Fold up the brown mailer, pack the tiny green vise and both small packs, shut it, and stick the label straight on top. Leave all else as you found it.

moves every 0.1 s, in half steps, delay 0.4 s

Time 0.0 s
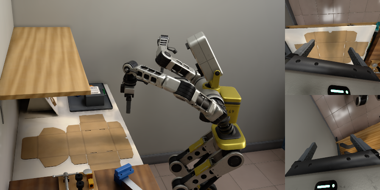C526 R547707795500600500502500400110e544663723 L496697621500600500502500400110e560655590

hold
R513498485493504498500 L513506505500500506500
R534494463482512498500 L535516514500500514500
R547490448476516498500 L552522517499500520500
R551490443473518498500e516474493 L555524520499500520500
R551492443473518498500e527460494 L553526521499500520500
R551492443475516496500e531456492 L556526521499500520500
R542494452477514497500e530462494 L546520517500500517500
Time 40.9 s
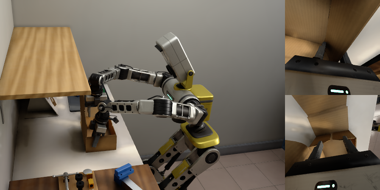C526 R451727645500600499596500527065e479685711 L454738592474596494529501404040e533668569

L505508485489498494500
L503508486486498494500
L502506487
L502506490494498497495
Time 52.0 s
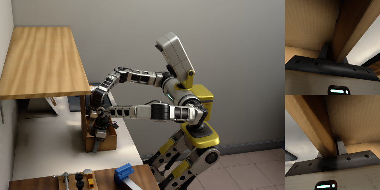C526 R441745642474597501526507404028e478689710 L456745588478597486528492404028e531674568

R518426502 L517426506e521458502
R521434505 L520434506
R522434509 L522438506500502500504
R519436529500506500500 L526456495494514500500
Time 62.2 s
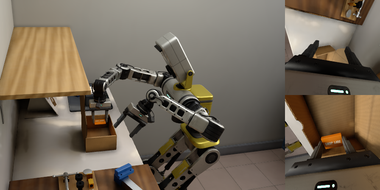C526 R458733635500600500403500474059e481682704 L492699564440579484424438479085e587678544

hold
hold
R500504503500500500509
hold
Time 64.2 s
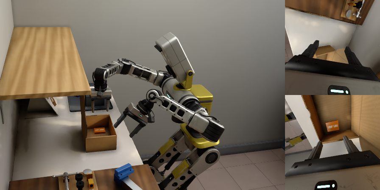C526 R457715643499600501405500470068e482674707 L492699564440579484424438479085e587678544

R451500596504480504500e501506565
R451498596504480502500e505504558
R451498596504480502500
R451496596504480504500
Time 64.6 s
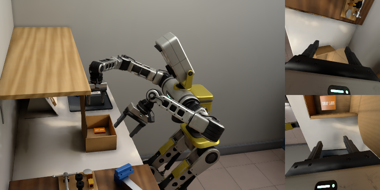C526 R447715664497600503410499456068e481673723 L492699564440578484424438479085e587678544

R451498596504480504500
R452498595504480502500
R452498595504482502500
R451498596504480504500
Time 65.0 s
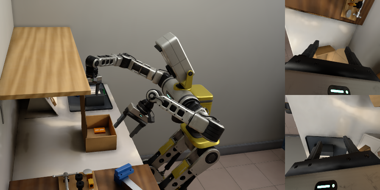C526 R438714682495600505417498444068e482675737 L492699564440579485424438479085e587678544

R451498596504480504500e511500529
R449498595506480503500
R451498593506480503500
R452506595503480503500
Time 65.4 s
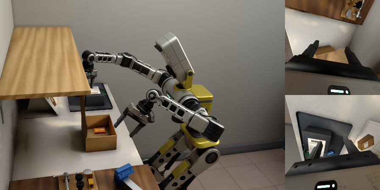C526 R427714706492599506427498432068e484677747 L492699564440579484424438479085e587678544

R454516593503480503500
R459540582504482504500
R466560568504486504500
R475558552504490502500
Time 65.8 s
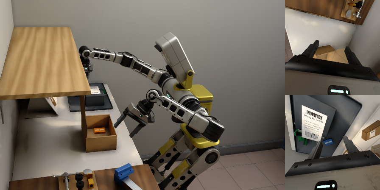C526 R416713727488599508438499421068e486678751 L492699564440579484424438479085e587678544

R484540532503494500500
R493518513501496501500
R497504503
hold
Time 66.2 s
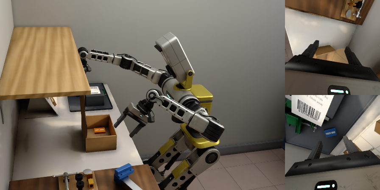C526 R408723744485599508448500415068e486683753 L492699564440579484424438479085e587678544

R500500500
R500504500
R500528500500504500500e503504506
R500556497500506500500
R500568497
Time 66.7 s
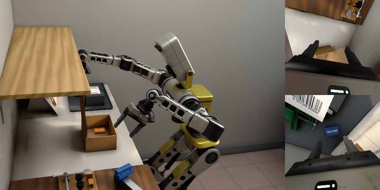C526 R407727747485598509450500413068e485685754 L492699564440579484424438479085e587678544

R499566499
R500552500
R500534500
R500516500
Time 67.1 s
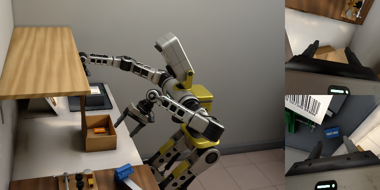C526 R407731747485598509449500414068e486687755 L492699564440579484424438479085e587678544

hold
hold
R500500500500500500497
hold
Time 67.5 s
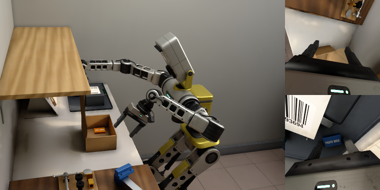C526 R407744746485598509448500415068e486692756 L492699564440579484424438479085e587678544

hold
R500500500500500500497
hold
R500500500500500500497
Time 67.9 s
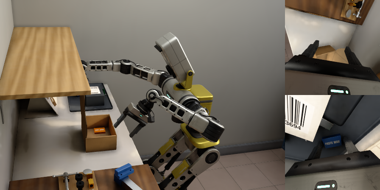C526 R407745746485598509448500415065e486692756 L492699564440579484424438479085e587678544

hold
R500500500500500500497
hold
R500500500500500500497
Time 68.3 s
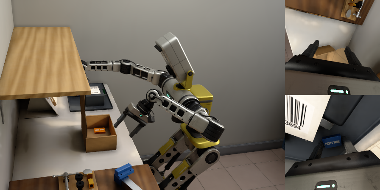C526 R407745746485598509448500415062e486692756 L492699564440579484424438479085e587678544

hold
R500500500500500500497
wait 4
R500454500
R500408500
R500386497
R504396493500502500500e496452476
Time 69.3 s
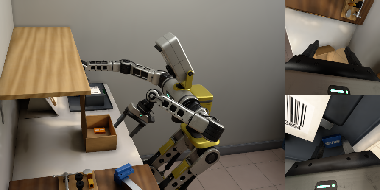C526 R407745746485598509448500415054e486692756 L492699564440579484424438479085e587678544

R519422465500510500500e503456489
R534452434500518500500
R545480414501524499500
R549494407499526499500
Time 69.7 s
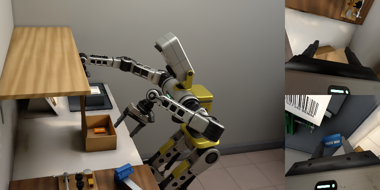C526 R407729746485598509448500415054e485686754 L492699564440579484424438479085e587678544

R551500405499526499500
R551500405500526500500e495490483
R549502404500526500500e492488474
R551500405499526499500e491490467
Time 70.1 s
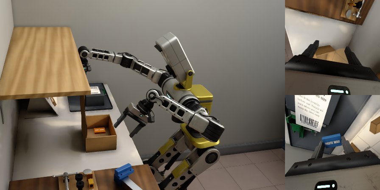C526 R413717734486598511438500421054e486680753 L492699564440579484424438479085e587678544

R552500404499526499500e490490460
R551500402500526500500
R549500404500526500500
R551502405499526499500
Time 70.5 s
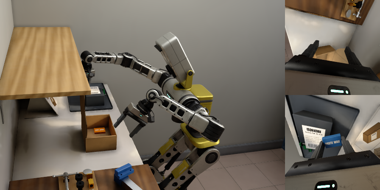C526 R423717713488598514424500435054e485678750 L492699564440579484424438479085e587678544

R551500405497526500500
R549500404499526501500e495486433
R549500404500524500500
R548500402500522500500e504482422
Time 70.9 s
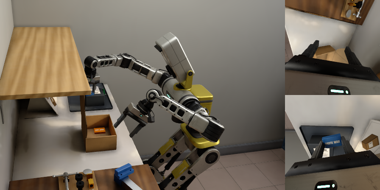C526 R434717692491598516413500450054e482676740 L492699564440579484424438479085e587678544

R544504401499514499500e511480418
R538504401500508500500e515488414
R537506399e518500409
R535512401
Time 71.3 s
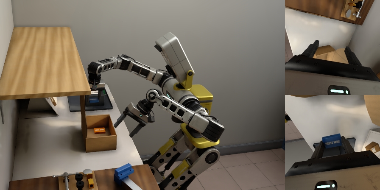C526 R445717671494598517405500467054e481674725 L492699564440579484424438479085e587678544

R529536417
R522562438
R509586466
R503596489
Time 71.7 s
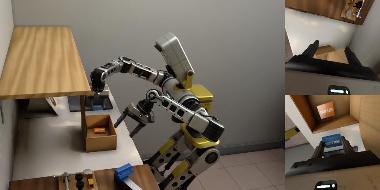C526 R452718652496598517403500475054e483672706 L492699564440579484424438479085e587678544

R500576500e490530507
R499546501
R499518501
hold
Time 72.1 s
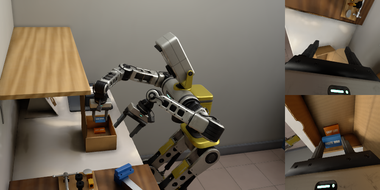C526 R458727636496598518403500475054e485679694 L492699564440579484424438479085e587678544

hold
hold
R500500500
R500500500500500500509
